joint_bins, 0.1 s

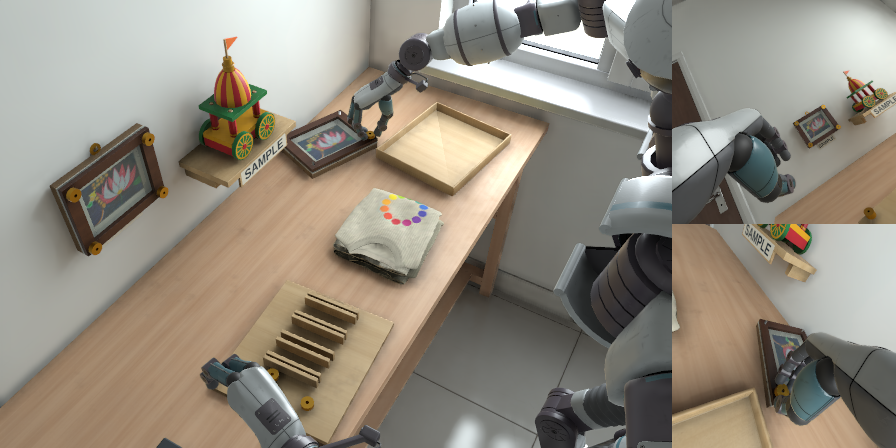R joints 102 60 -106 78 109 -31 -29, 795 -429 54, -1 0 -100, 82 57 -1, 15, tips 22 41 152, 34 77 154, 9 76 153. L joints 122 112 -130 129 -81 -20 150, 533 472 247, 75 -15 -64, -63 13 -77, 24, tips 21 -35 153, 30 -80 155, 6 -80 155. Torso joints 490. Base. Camera 115 820 1112, 38 -60 -71, -85 -53 -1

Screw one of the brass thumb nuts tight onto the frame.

139 127 111 134 108 137 164 1 128 128 128 128 128 128 128 128 128 128 128 128 128 128 128 128 52 128 128 128 128 128 128 128 128 128 128 128 128 128
